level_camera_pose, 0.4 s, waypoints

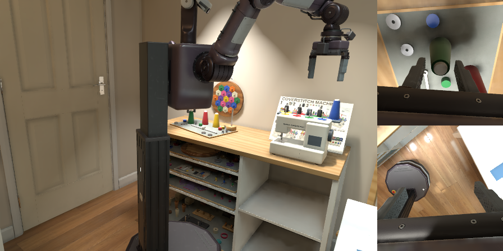R 491 50 943, 0 100 0, 42 0 -91, 110. L 31 386 1909, 0 100 0, 86 0 52, 47. Base. Camera 1251, 1 25 97, 100 -3 0
R623513486500600500542500409110 L508596727500600500586500552047 B500500500

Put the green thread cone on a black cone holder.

L508600727500600500586500552047
